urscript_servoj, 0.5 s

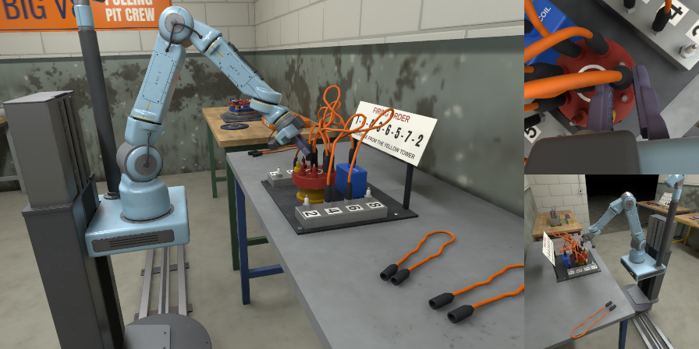R joints -22 19 -37 123 -78 12 99, 550 -147 1025, 54 -45 -71, -64 -77 1, 17. Torso joints 487. Base. Camera 196 -1083 1297, 21 92 -33, 97 -23 -3
servoj([-0.3790, 0.3302, -0.6410, 2.1388, -1.3593, 0.2050, 1.7192])
rq_move(194)
set_torso([0.487])
set_base([0.000, 0.000, 0.0000])

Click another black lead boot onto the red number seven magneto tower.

servoj([-0.3873, 0.3921, -0.6950, 2.1082, -1.4035, 0.1328, 1.8118])
rq_move(255)
set_base([0.000, 0.000, -0.0004])
